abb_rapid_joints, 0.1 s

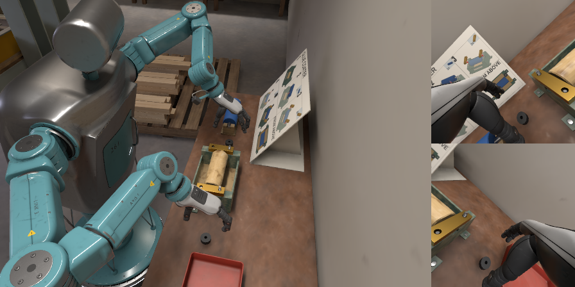R joints 110 59 -94 136 56 -82 82, 489 -205 98, 0 0 -100, 100 -2 0, 89, tips 15 -5 125, 24 99 126, 6 99 126. L joints 133 52 -119 135 58 -70 91, 490 192 97, 0 0 -100, -100 -1 0, 93, tips 15 7 125, 24 -102 125, 6 -100 126. Torso joints 168. Base. Camera 581 -613 767, -13 72 -68, 98 19 2
T_ROB_R: MoveAbsJ [110.1,58.7,-93.5,135.9,55.8,-81.8,81.6], vmax, fine, tool0;
T_ROB_R: g_MoveTo 88.7;
T_ROB_R: Set_thumb [14.8,-4.7,124.7];
T_ROB_R: Set_index [24.0,99.3,125.8];
T_ROB_R: Set_middle [6.4,98.8,125.9];
T_ROB_L: MoveAbsJ [132.7,52.1,-119.0,135.4,58.2,-70.1,91.2], vmax, fine, tool0;
T_ROB_L: g_MoveTo 92.9;
T_ROB_L: Set_thumb [15.0,6.6,124.7];
T_ROB_L: Set_index [23.9,-102.5,125.4];
T_ROB_L: Set_middle [6.3,-100.2,125.6];
Set_torso [168.3];
Set_base [0.0,0.0,0.0];

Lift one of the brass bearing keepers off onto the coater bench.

T_ROB_R: MoveAbsJ [115.7,54.4,-92.1,135.2,62.1,-84.9,83.3], vmax, fine, tool0;
T_ROB_R: g_MoveTo 93.5;
T_ROB_R: Set_thumb [14.9,-8.2,124.7];
T_ROB_R: Set_index [24.0,102.3,124.8];
T_ROB_R: Set_middle [6.4,102.3,125.7];
T_ROB_L: MoveAbsJ [136.3,48.6,-114.8,134.2,66.4,-72.3,90.3], vmax, fine, tool0;
T_ROB_L: g_MoveTo 95.9;
T_ROB_L: Set_thumb [15.2,8.7,123.9];
T_ROB_L: Set_index [23.8,-103.0,125.7];
T_ROB_L: Set_middle [6.3,-102.6,125.6];
Set_torso [166.8];
Set_base [0.1,0.0,0.0];
